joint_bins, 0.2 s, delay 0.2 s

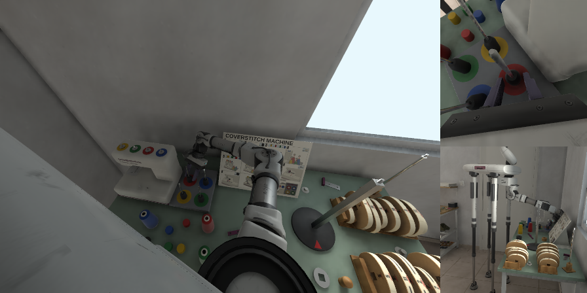R joints -1 77 -103 76 -62 80 -105, 550 389 797, -60 6 -80, 7 100 2, 41. Torso joints 686. Base. Head 29 46. Camera 241 39 1479, 61 33 -72, 48 -88 0

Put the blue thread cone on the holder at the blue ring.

132 136 133 138 132 131 138 95 128 128 128 128 128 128
